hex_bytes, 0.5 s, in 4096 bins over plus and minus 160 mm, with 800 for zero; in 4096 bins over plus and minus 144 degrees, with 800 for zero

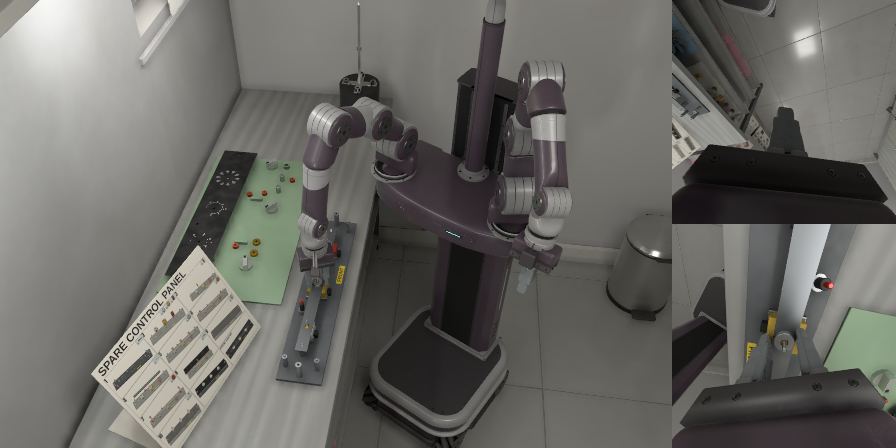R -97 1424 1257, 0 100 1, -98 0 -22, 35. L 385 1166 1000, -14 98 -16, 78 0 -63, 0. Base. Camera 2309, -2 69 72, 100 3 0

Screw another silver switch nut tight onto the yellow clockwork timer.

7FB8028017FF804494A04800800800800800800FFF800800800
